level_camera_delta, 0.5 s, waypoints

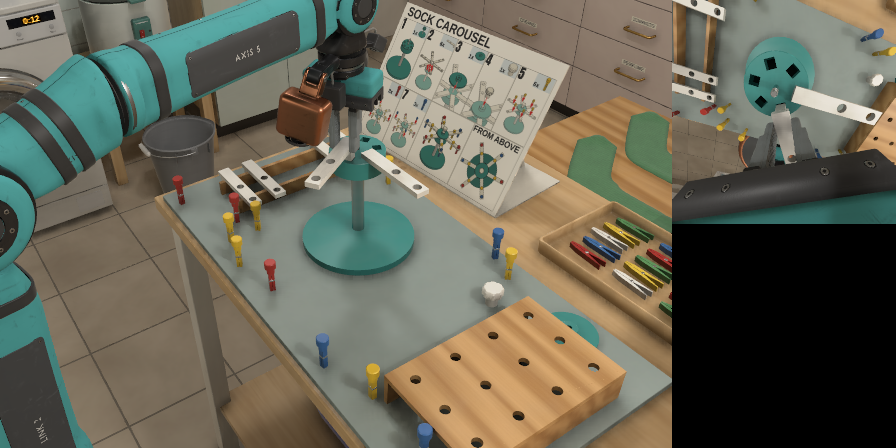R -2 563 950, 0 100 0, 91 0 -42, 22. Camera 807, -2 61 79, 100 3 0

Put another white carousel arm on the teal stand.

R500525500500500500478
